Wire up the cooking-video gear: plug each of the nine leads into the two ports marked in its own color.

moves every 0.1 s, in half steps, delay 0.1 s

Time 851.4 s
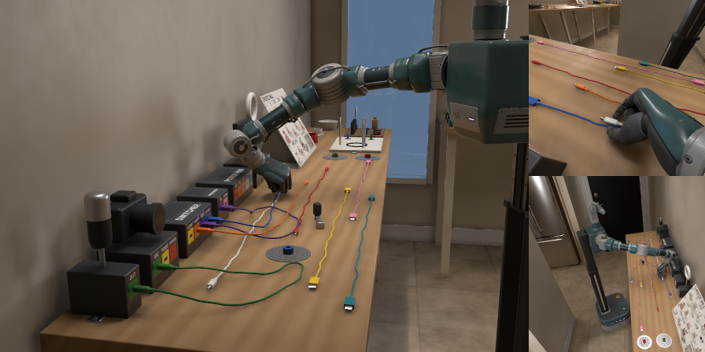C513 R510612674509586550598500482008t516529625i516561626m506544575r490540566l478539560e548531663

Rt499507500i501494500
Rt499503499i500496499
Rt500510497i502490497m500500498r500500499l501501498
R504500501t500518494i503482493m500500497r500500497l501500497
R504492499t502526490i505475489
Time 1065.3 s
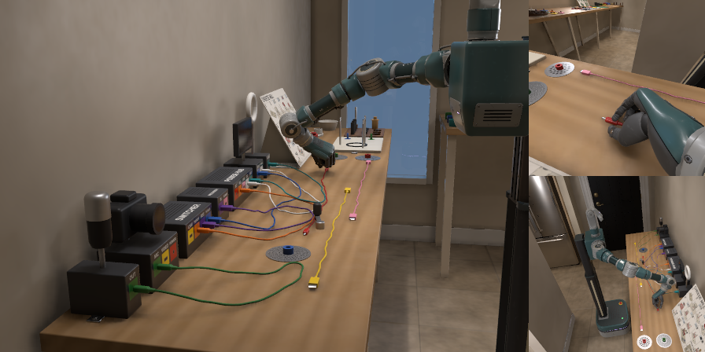C513 R552609750512585551597500477003t515531624i517556624m506543575r490540566l478540559e588530715

R506490487i494527502
R502474479i498508500
R496460468i501487499
R495466466i502482498
R497480476i502485498
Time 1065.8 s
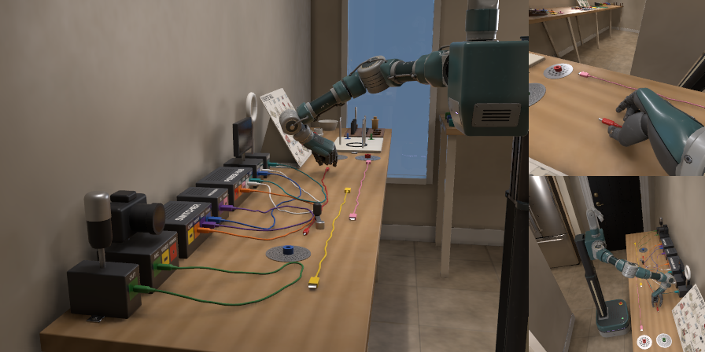C513 R552606747512586550597500477014t515531624i513578627m506543574r490540566l478540559e590527717

hold
hold
hold
Ri500499500
hold
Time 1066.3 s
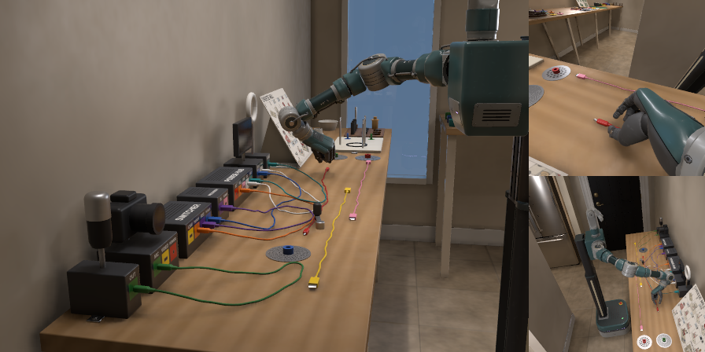C513 R551603744512586550597500477006t515532624i515562626m506543574r490540566l478540559e591526717

hold
R503498495
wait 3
R502502502500494500500t500498500i500501500
R505504507500488500500
R511510514500478500500
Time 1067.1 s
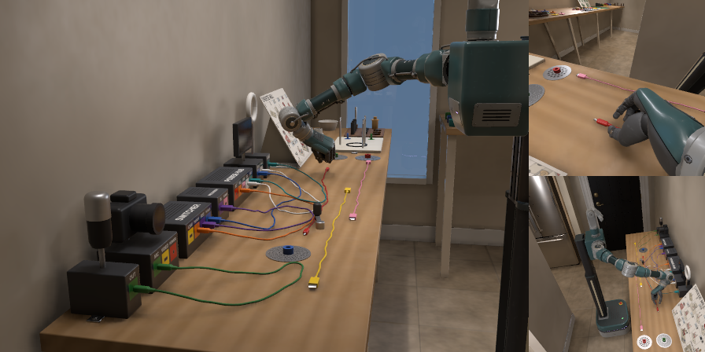C513 R551604745511586550598500479007t515531624i515563626m506543574r490540566l478540559e591525717

R512512520500470500500i500501500
R512516520500470500500
R509518516500474500500
R508522509500484500500
R505524503
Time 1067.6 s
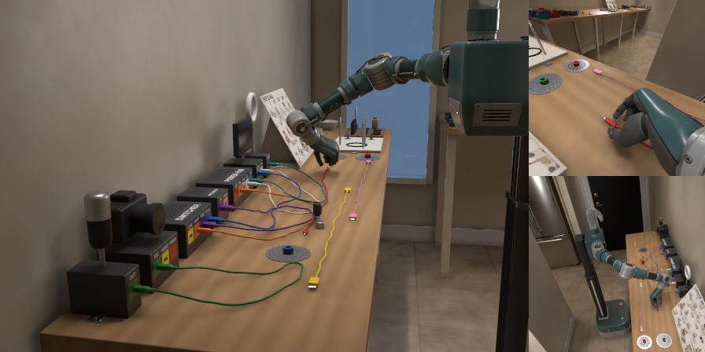C513 R553608749499586551600500501009t515530624i515563626m506544575r490540566l478540559e596525720

R502520500
R502514498
R502506498
hold
hold
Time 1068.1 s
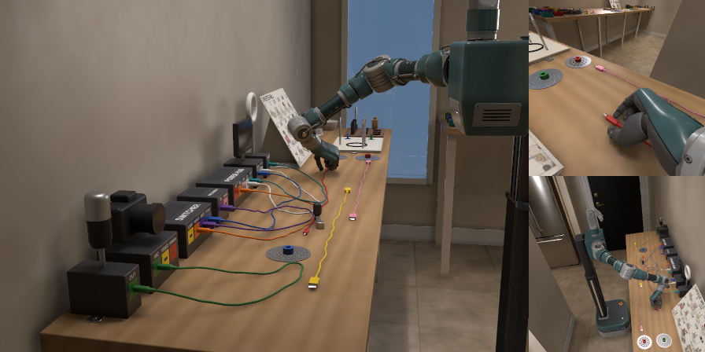C513 R553612750499586551600500503009t515530624i516563625m506544575r490540566l478540559e595527720

Rt500504500i500495500
hold
Ri500494500
Rt500503501i501493500
Rt500503501i501493500
Rt500501499i501496498
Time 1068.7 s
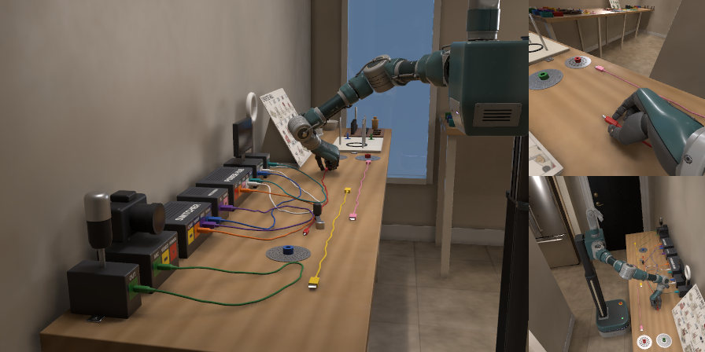C513 R553612750499586551600500502003t515533624i516559626m506543575r490540566l478540559e595527720

Rt500507497i501491496m500500498r500500498l501500499
Rt500512495i502486494m500500497r500500497l501500497
Rt501513496i502486495m500500497
Rt501513496m500500497r500500497
Rm500500497r500500497l500500498
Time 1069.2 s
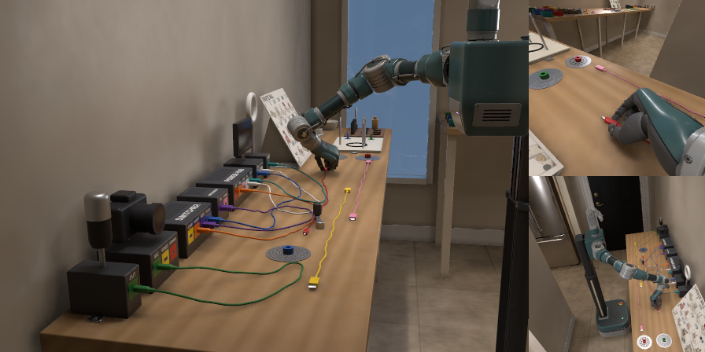C513 R553612750499586551600500503001t516535624i516557625m506544572r490540563l479540557e595527719

Rm500500497l500500498
Rm500500497r500500497l500501498
Rt501516495i503484494m500500497l501501498
R504492497t502523491i504477490m500500497r500501497l500501498
R504484497t502524490i504477489m500500497l500501498
R507472496t502521492i503479491m500500497r500501498l500500498
R511468496t504513496i501486495m500500497r500501498l500501498
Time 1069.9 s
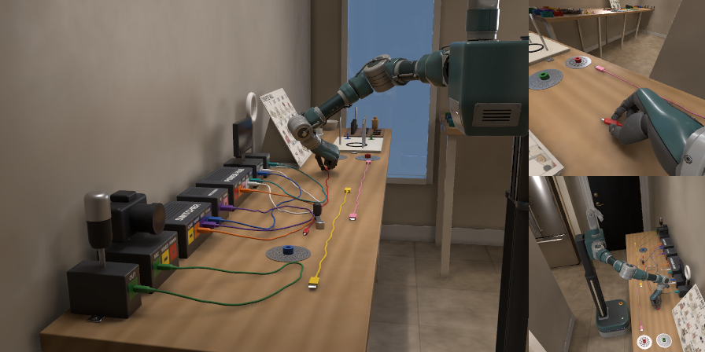C513 R553611750499586551600500503000t514536623i518556626m507544566r490541558l479541553e596526720

R511476496t506509498i500488496m500501498
Rr499501499
Rt505510497m500501499r499502499
Ri501489496
hold
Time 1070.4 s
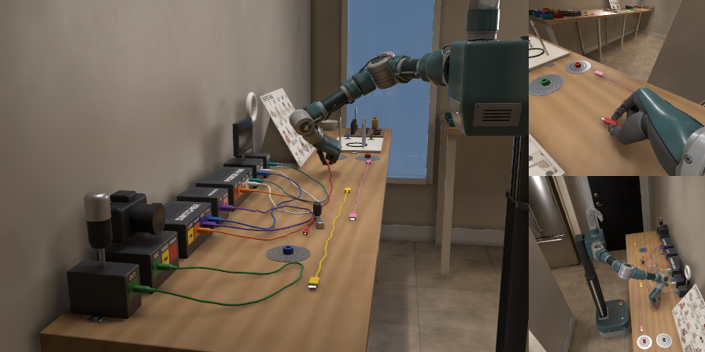C513 R555606750499586551600500502002t516534624i517557626m507545563r490542556l478542551e598524721

R501496496
R500486492
R495474485502498502500
R491456473
R484444458502494500500e494474499
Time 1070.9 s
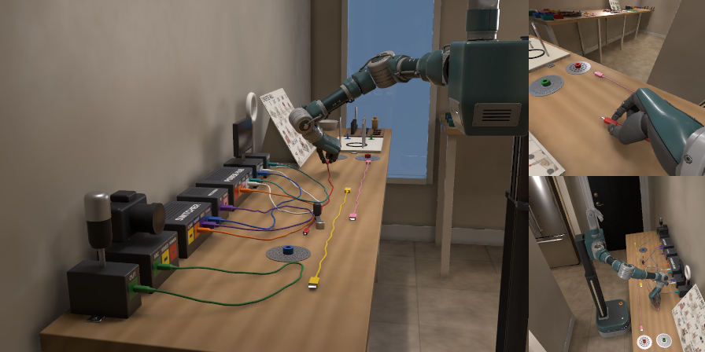C513 R554604748498586551600500503002t516535624i516557626m507545562r490543556l478542551e599523722

R477442435502488500500
R471452416506480501500
R470470400508472500500
R468486390511466502500
R469498384511462502500
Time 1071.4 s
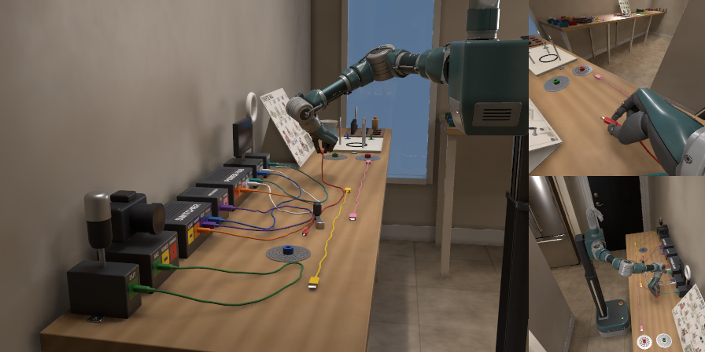C513 R548592732491584554599500516002t516535624i516557626m507545562r490543556l478542551e596518720

R468502382511460504500
R468500382511460504500
R466500382511460504500t501513496i502487495e435498452
R467500384509460504500t501511497i502489496e434498446
R467500384505462505500t501513496i502487495e433488438
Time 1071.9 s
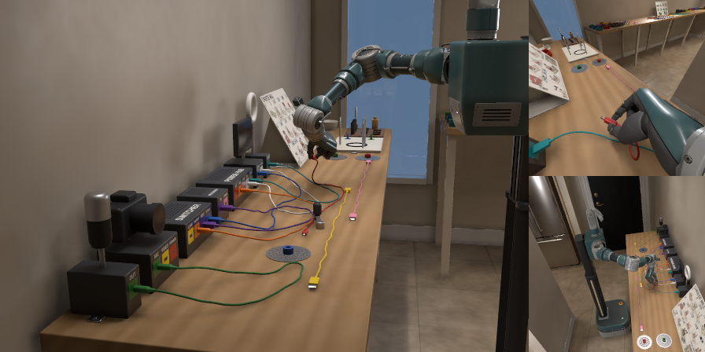C513 R538592703469578555587500549002t517535624i516557626m507545562r490543556l478542551e582518711

R467498386500464502500t501511496i501489496e436480433
R467500386498464498500e439484431
R465500387495466495500e448496433
R465496387492468491500e451488428
R463498387492468491500e454476422
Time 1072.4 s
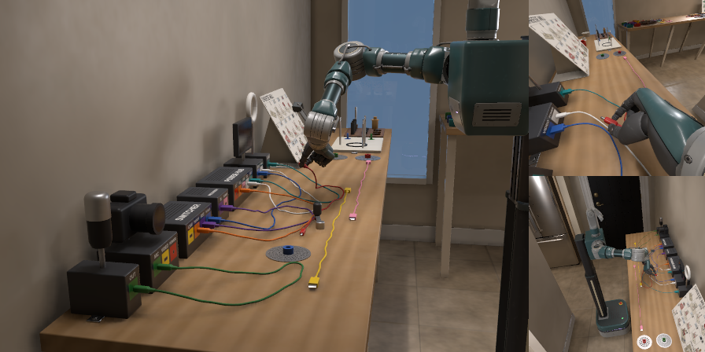C513 R529592674453577543568500574002t516535624i516557626m507545562r490543556l478542551e566516694

R463496387494468491500e458480421
R463496387494468489500e465490425
R462498389494468489500
R454504401494468491500
R442510416496470493500
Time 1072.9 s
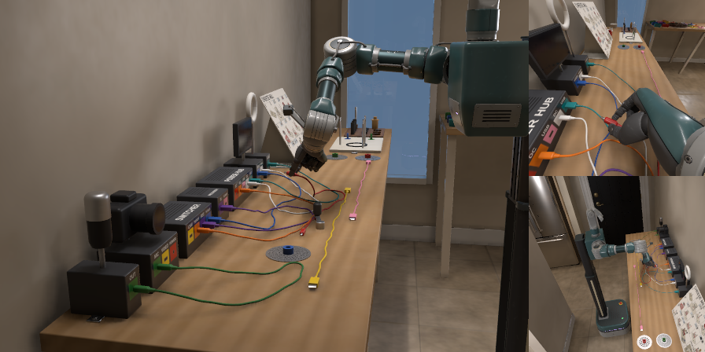C513 R519592646451584525545500589002t516535624i516557626m507545562r490543556l478542551e556512674

R425518442497474495500t501513496i502487495e485526456
R413526464499478496500t502515495i503485494
R411532485500482498500t502518494i503482493
R419530494500484502500t503520493i504480492
R439522500500488502500t503522491i504478490
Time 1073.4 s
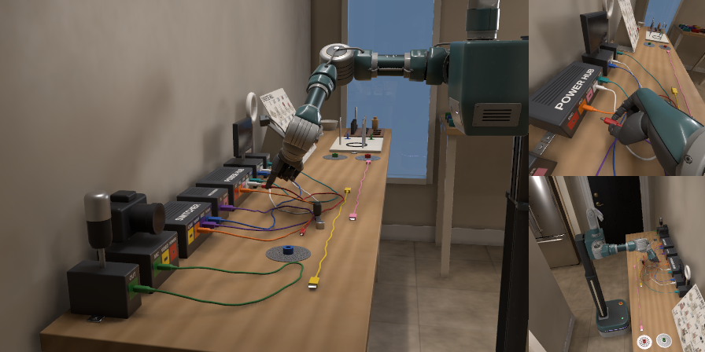C513 R500598632452587513525499597001t515535624i516556626m507545562r490543556l478542551e552518662

R462514502500492502500t504524490i504475488
R482506500
Rt506516494i502481492
Rt506510497i501488496
hold
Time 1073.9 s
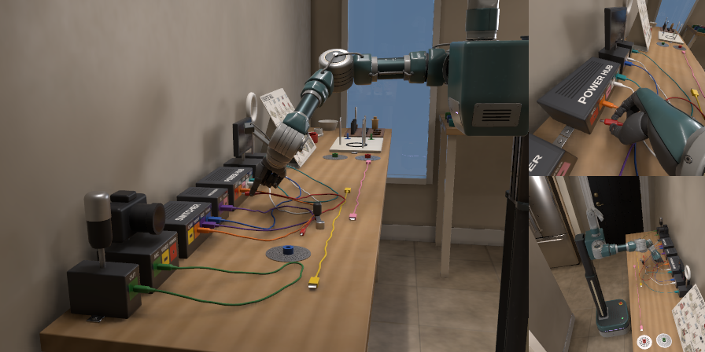C513 R491601632450586510519499598000t514536623i517557626m507545562r490543556l478542551e551521659

hold
hold
hold
R496502499
R489504498t501511497i502488496
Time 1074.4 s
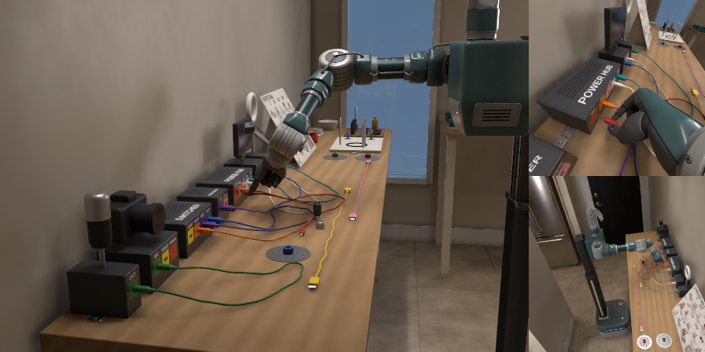C513 R491601632450586510519500598001t517535624i516557626m507545562r490543556l478542551e551521659

R485504499
R488500500
R492498502
R492498502
R492498500
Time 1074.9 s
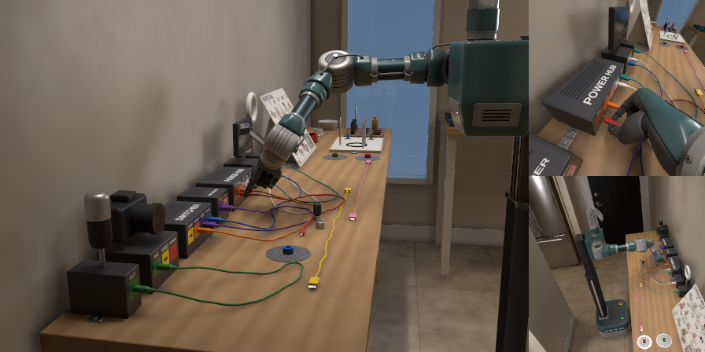C513 R487602632450586510519500598001t517535624i516557626m507545562r490543556l478542551e551522658

R492498500
Rt502512496i502487495
Rt502515495i503484494
Rt503517494i503482493
Rt503519492i504479491
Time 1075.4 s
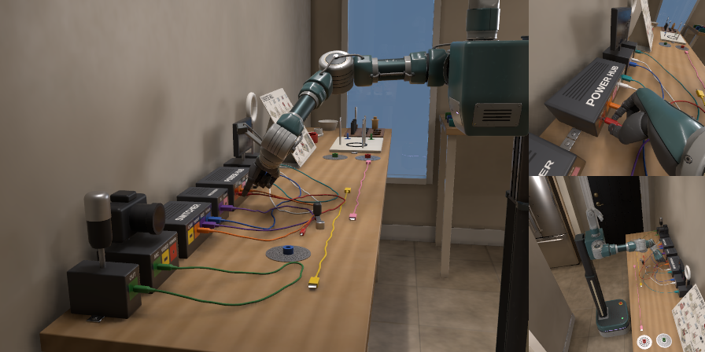C513 R486602632450586510519500598001t516535624i516557626m507545562r490543556l478542551e551522657

Rt504522491i505477490
R498500498500502500500t504524490i505475488
R493500495500504500500
R491500498500506500500
R493500504500506502500
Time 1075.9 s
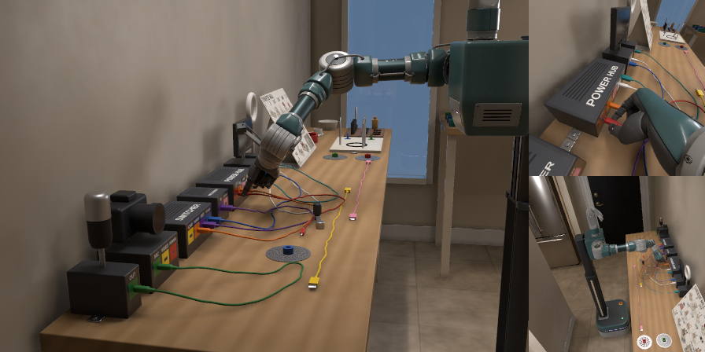C513 R486602632451586511521500598000t515536624i516557626m507545562r490543556l478542551e551523656

hold
R495500503
R494500499
hold
hold
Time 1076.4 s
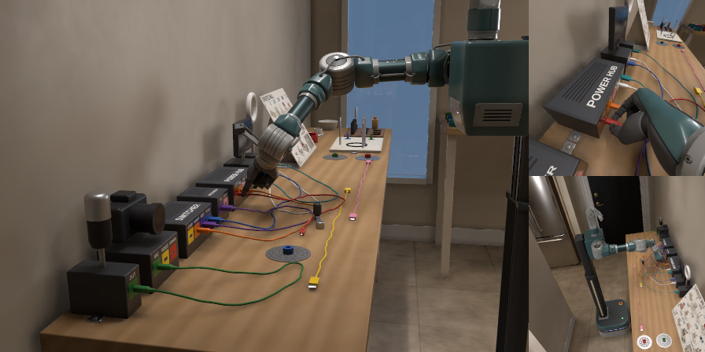C513 R485602633451586512523500597000t514536624i516557626m507545562r490543556l478542551e551524655

hold
R493498497
R491498496500498500500
R492498500
R493498505
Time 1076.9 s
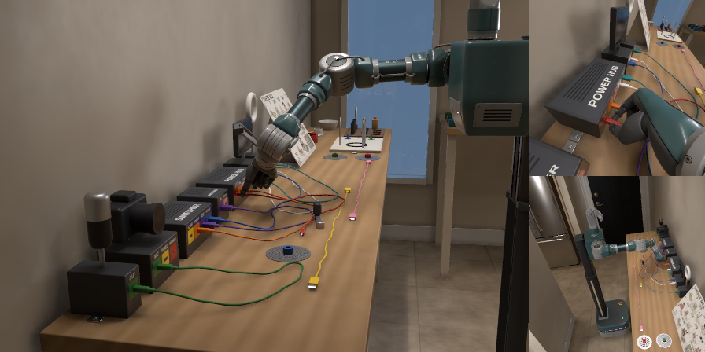C513 R485602633451587512523499597000t515536623i516557626m507545562r490543556l478542551e551524655

R495498503498502502500
R494498499
R493498497500500502500t507523490
hold
hold
Rt503512496i502487495
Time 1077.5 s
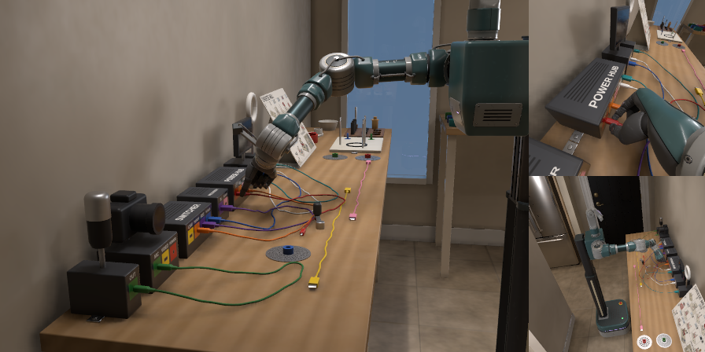C513 R484602633451586512523500597000t514537623i516558626m507545562r490543556l478542551e551524655

R496498499t499500500i500499500
R498498500t500499500i500501500
R500498500t500498500i500501500
R504498499t501498500i500501499
R505496497t501497500i500502500
R507492496t501495500i499505499m500499504r500498504l500499503
R511490496t501496501i499504500r500499504
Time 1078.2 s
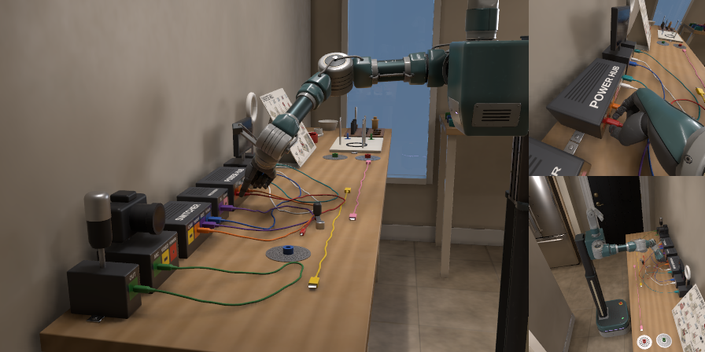C513 R484602633451586512523500597005t514533624i516560626m507545562r490543556l478542551e551523655

R517484495500498500500t501498501m500499508r500498507l501498506
R526478489500494500500m500500505r500500504l500499503
R544472477500484500500r500500504l500500503
R560474466500472500500i500499500m500500502r500500502l500500502
R571482457500464500500m499500502r500500502
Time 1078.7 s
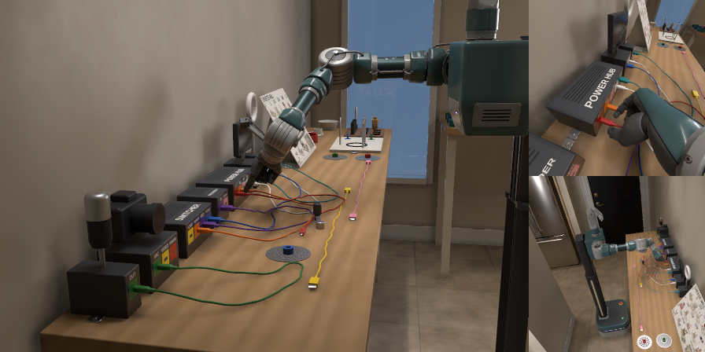C513 R489598631450586509518500598010t515530624i515565626m507544570r490541563l478540556e551519659

R571488455502460500500r500500502e508482531
R558494462502468500500m500500502l501500501e505506525
R540496474500478500500m500500502r500499501e504512518
R518498486m500500502r500499501
R507500495500496500500m500500502l500499501
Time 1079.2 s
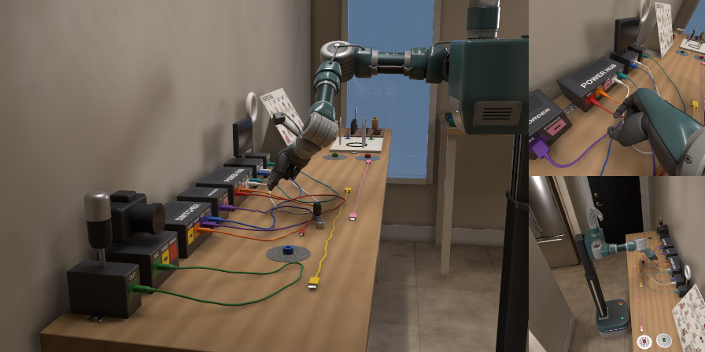C513 R504594621449586495490500600009t515530625i515564626m506544573r490541565l479540558e553515666

hold
hold
R502500498
B497502498
B488507492
B475516484
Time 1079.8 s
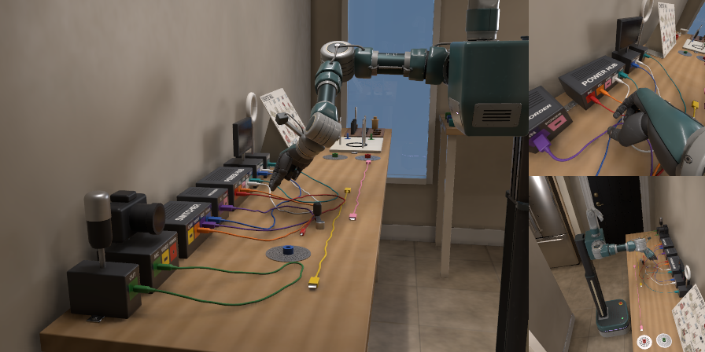C513 R505595621449586494489500599009t515530625i515564626m506544574r490540566l478539559e553515666

B462525475
B453531470
B448535466
B447535466
B451533467
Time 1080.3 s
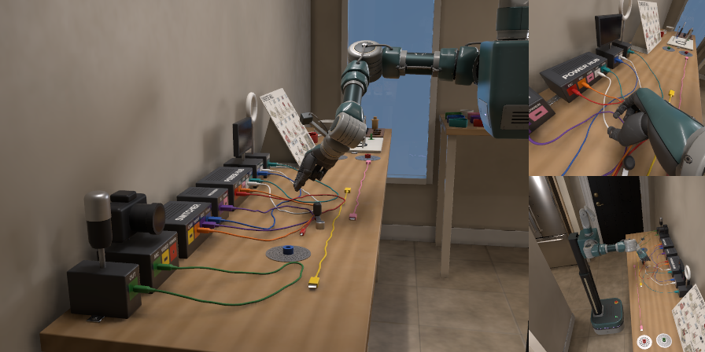C513 R524594617449586499497500600009t515530625i515564626m506544574r490540566l478539559e575515658

B459527472
B470520479
B482511488
hold
hold
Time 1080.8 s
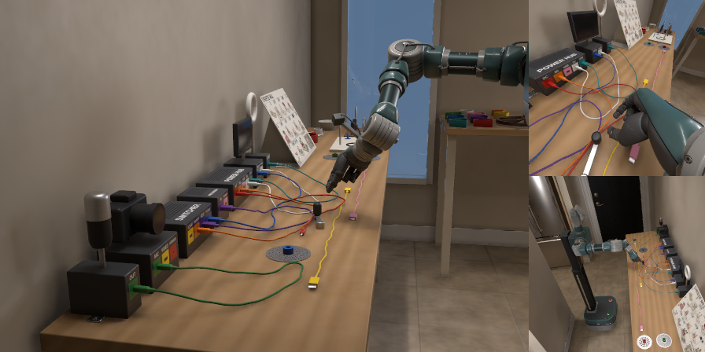C513 R542594613449586503506500600009t515530625i515564626m506544574r490540566l478539559e597516649

hold
hold
hold
hold
hold
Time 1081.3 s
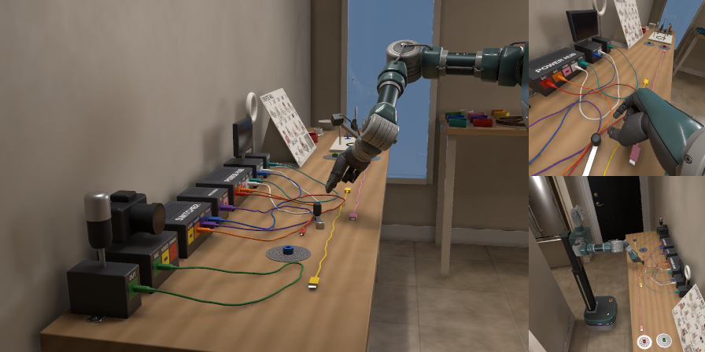C513 R542595614449586503506500600009t515530625i515564626m506544574r490540566l478539559e597515649

hold
hold
R499500494500494500500
R496498491500484500500
R493498483500470500500e507500515
